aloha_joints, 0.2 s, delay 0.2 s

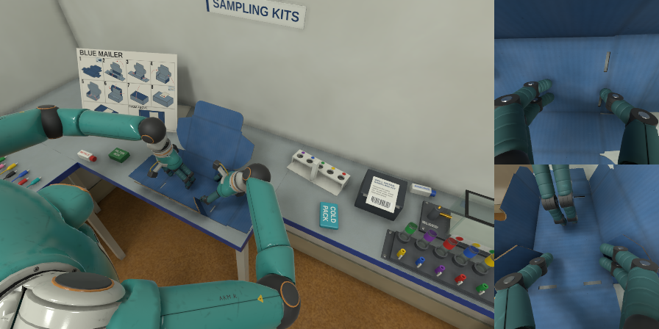R joints 46 43 -36 91 90 -65 34, 483 -80 29, 4 72 -69, 100 -3 2, 70, tips 0 -45 146, 12 42 146, -12 42 146. L joints 72 35 -64 96 60 -87 -20, 473 49 20, 15 -3 -99, 5 100 -2, 71, tips 0 44 146, 12 -44 146, -12 -42 146. Torso joints 471. Base. Camera 63 -462 724, 59 35 -72, 50 -87 -1
[1.253, 0.604, -1.123, 1.682, 1.055, -1.519, -0.355, 0.56, 0.000, 0.044, 0.146, 0.012, -0.044, 0.146, -0.012, -0.042, 0.146, 0.803, 0.759, -0.631, 1.584, 1.579, -1.131, 0.591, 0.55, 0.000, -0.045, 0.146, 0.012, 0.042, 0.146, -0.012, 0.042, 0.146, 0.471, 0.000, 0.000, 0.000]

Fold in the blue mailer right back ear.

[1.241, 0.605, -1.128, 1.679, 1.048, -1.507, -0.354, 0.55, 0.000, 0.043, 0.146, 0.012, -0.043, 0.147, -0.012, -0.043, 0.146, 0.777, 0.832, -0.576, 1.579, 1.667, -1.197, 0.496, 0.56, 0.000, -0.044, 0.146, 0.012, 0.043, 0.147, -0.012, 0.043, 0.147, 0.470, 0.000, 0.000, 0.000]
